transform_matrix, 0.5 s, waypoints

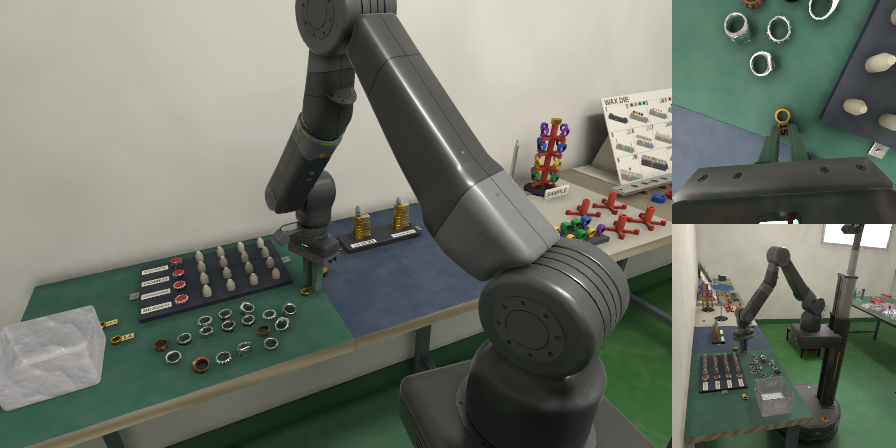R 521 181 814, -5 8 -100, 83 55 0, 13. Base. Camera -218 316 1358, 86 -22 -47, -27 -96 -3
matrix: -0.550 0.834 -0.048 0.521 0.830 0.552 0.076 0.181 0.090 0.002 -0.996 0.814; gripper: 0.013
base: 0.000 0.000 0.000

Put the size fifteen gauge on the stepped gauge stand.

matrix: -0.545 0.837 -0.051 0.542 0.835 0.547 0.064 0.158 0.081 -0.008 -0.997 0.885; gripper: 0.000
base: 0.000 -0.001 0.000
